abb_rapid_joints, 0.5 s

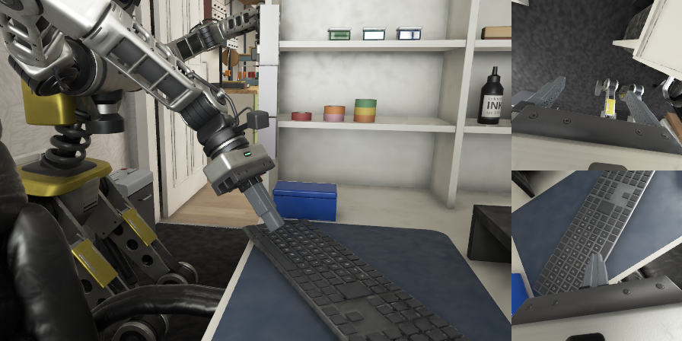R joints -49 128 23 116 50 -47 100, 500 -349 66, 58 -22 -79, -35 -94 0, 0. L joints 137 63 -118 107 -67 98 -140, 388 309 240, 0 0 -100, 0 -100 0, 110. Torso joints 281. Camera 573 -935 286, -17 96 -23, 98 17 1
T_ROB_R: MoveAbsJ [-49.1,127.6,23.3,115.8,50.1,-47.1,100.3], vmax, fine, tool0;
T_ROB_R: g_MoveTo 0.0;
T_ROB_L: MoveAbsJ [136.9,62.9,-118.1,106.7,-66.7,98.3,-139.5], vmax, fine, tool0;
T_ROB_L: g_MoveTo 110.0;
Set_torso [281.5];

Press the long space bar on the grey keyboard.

T_ROB_R: MoveAbsJ [-57.1,128.5,24.8,112.5,44.2,-45.5,104.8], vmax, fine, tool0;
T_ROB_R: g_MoveTo 0.1;
